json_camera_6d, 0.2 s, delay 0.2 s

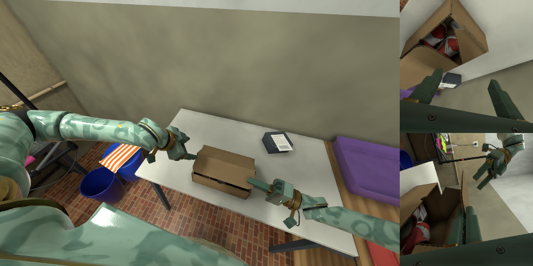R 186 178 521, -90 -33 29, -3 -62 -78, 2. L -39 59 561, 51 26 82, -37 -80 48, 75. Base. Camera 701, 0 -68 -74
{"right": {"position": [0.186, 0.178, 0.521], "rotation": [-0.435, 0.712, -0.551, -0.025, -0.622, -0.783], "gripper": 0.002}, "left": {"position": [-0.039, 0.059, 0.561], "rotation": [-0.777, 0.549, 0.310, -0.370, -0.795, 0.480], "gripper": 0.075}, "base": [0.000, 0.000, 0.000]}

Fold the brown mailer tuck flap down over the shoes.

{"right": {"position": [0.187, 0.189, 0.535], "rotation": [-0.413, 0.867, -0.279, -0.131, -0.359, -0.924], "gripper": 0.000}, "left": {"position": [0.024, 0.060, 0.562], "rotation": [-0.898, 0.323, 0.300, -0.107, -0.820, 0.562], "gripper": 0.110}, "base": [0.000, 0.000, 0.000]}
